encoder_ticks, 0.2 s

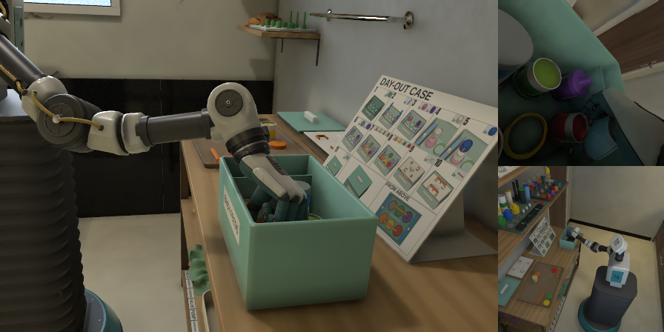R joints 47 33 55 -5 -72 15, 552 -627 844, -23 -27 -94, 78 -63 -1, 37, tips 15 11 124, 15 83 126, 6 43 74, -10 41 66, -21 39 59. Torso joints 274. Base. Camera 358 -1193 1186, 24 91 -34, 97 -24 4
2586,2422,2677,1987,1228,2223,37,15,11,124,15,83,126,6,43,74,-10,41,66,-21,39,59,274,0,0,2048

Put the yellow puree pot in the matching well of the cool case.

2590,2422,2689,1987,1213,2220,37,14,11,125,15,83,125,6,43,74,-10,41,66,-21,39,60,274,0,0,2048
